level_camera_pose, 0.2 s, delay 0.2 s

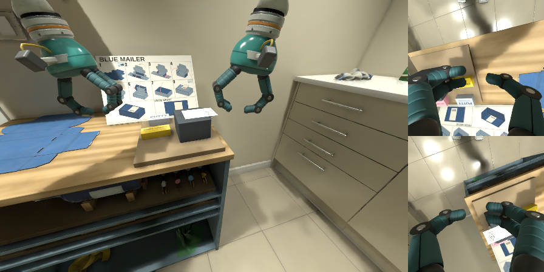R 78 120 310, -18 98 0, -98 -18 0, 32, tips 0 -25 129, 12 24 130, -12 24 130. L -249 125 309, 17 99 1, -99 17 -1, 32, tips 0 25 129, 12 -24 131, -12 -24 131. Base. Head 0 31. Camera 276, 0 52 85, 100 0 0
R519530327482598500402482500032t500500500i500500500m500500500 L438531327517599501401517499032t500500500i500500500m500500500 B500500500 E500500

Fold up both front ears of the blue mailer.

L438531327517598501402517499032 B506536514 E501500
